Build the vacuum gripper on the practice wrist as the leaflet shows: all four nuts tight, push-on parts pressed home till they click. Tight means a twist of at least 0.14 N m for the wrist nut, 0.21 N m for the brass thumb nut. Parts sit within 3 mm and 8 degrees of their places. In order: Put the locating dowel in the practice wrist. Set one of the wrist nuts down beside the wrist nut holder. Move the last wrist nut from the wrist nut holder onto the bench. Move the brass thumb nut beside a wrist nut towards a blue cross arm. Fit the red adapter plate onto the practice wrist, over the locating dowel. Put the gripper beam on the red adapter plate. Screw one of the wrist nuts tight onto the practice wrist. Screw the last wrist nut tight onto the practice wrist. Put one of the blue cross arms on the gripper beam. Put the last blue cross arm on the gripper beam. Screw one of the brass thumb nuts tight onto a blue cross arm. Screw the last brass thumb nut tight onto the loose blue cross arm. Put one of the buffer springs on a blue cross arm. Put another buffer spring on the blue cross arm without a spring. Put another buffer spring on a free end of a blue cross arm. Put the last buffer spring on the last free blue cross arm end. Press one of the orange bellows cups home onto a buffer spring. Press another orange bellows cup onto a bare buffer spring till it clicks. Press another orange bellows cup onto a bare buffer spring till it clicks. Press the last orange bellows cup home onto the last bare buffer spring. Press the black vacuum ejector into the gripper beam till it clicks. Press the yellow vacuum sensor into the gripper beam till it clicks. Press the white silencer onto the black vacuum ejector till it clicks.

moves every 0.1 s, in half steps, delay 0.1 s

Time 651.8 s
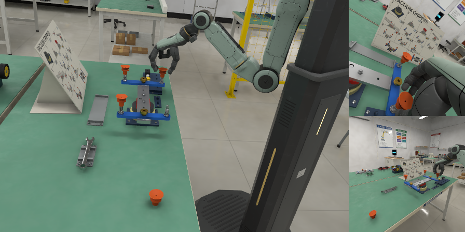C528 R497612568495600501402495521052t519521649i530592649m508593650r486550573e601601544

R500500500i500500501r500498505
R500486500t500501500
R500470500
R500468500r500500501
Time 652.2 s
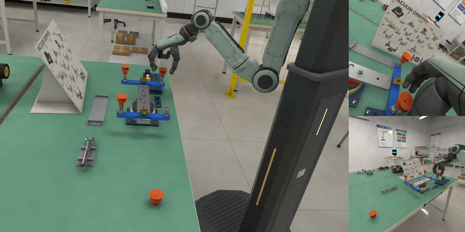C528 R497610568495600501402495521055t519519648i531593650m509593650r486548579e599601545

R500474500
R500484500
hold
hold
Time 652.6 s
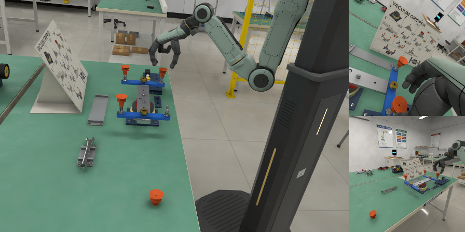C528 R497605568495600501402495521055t519520649i531593650m509593650r486548580e596601546

hold
R504484484500492500500
R508468463500486500500
R513476436500482500500
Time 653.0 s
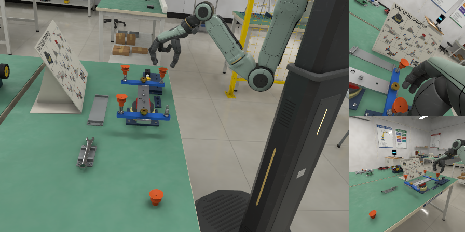C528 R498603565495600501402495517055t519520649i530593650m509593650r486548580e596601546

R516494414499476498500
R517508401499474498500
R518516398500474500500
R515520397500474500500
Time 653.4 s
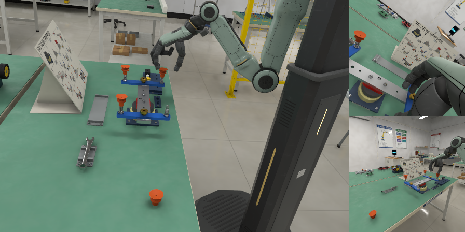C528 R502602546495600501400495500055t519520649i530593650m509593650r486548580e599601544

R515522397497474499500
R514522398497474499500
R513522397497474499500
R510522396497472499500
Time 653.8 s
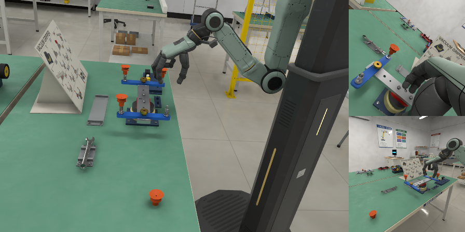C528 R505606524496600501402496480055t519520649i530593650m509593650r486548580e605601544

R507522395497472499500
R504520395497474499500
R503520396496474500500
R499522398496474500500
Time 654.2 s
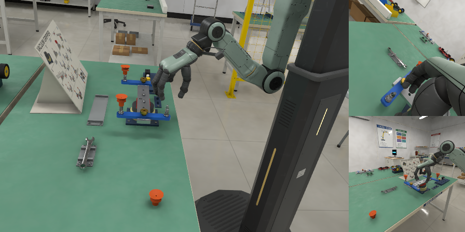C528 R507611500496600499408496461055t519520649i530593650m509593650r486548580e603601544

R497520397498474501500
R496520395498474501500
R493520395497474499500
R489520397497474499500
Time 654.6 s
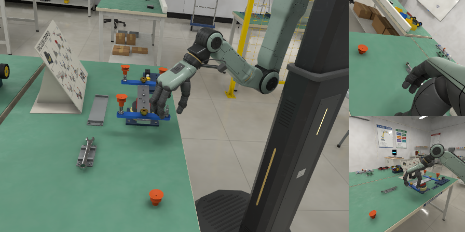C528 R507616477496600499418496443055t519520649i530593650m509593650r486548580e596601540

R488520398497472499500
R485520397497474499500
R483520398498474501500
R480520397497474502500
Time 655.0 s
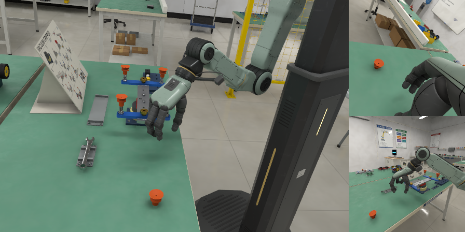C528 R504620454497600498431497428055t519520649i530593650m509593650r486548580e586599531

R480520397496474500500
R479522398497474499500
R478524401498474501500
R480532409497476502500
